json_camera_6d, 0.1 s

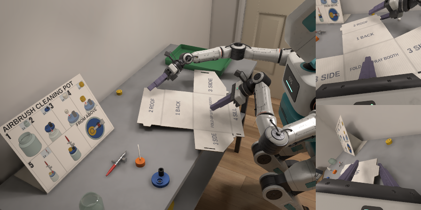R -42 -82 1558, -75 65 -15, -9 12 99, 75. L 266 11 1424, -69 45 57, 25 -58 77, 0. Base. Camera 919, -4 -80 -59
{"right": {"position": [-0.042, -0.082, 1.558], "rotation": [-0.661, -0.750, 0.032, -0.089, 0.121, 0.989], "gripper": 0.075}, "left": {"position": [0.266, 0.011, 1.424], "rotation": [-0.674, -0.679, -0.291, 0.254, -0.584, 0.771], "gripper": 0.000}, "base": [0.000, 0.000, 0.000]}

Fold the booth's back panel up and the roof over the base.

{"right": {"position": [-0.040, -0.085, 1.556], "rotation": [-0.663, -0.748, 0.014, -0.108, 0.114, 0.988], "gripper": 0.075}, "left": {"position": [0.224, 0.002, 1.464], "rotation": [-0.592, -0.740, -0.319, 0.305, -0.572, 0.762], "gripper": 0.000}, "base": [0.000, 0.000, 0.000]}
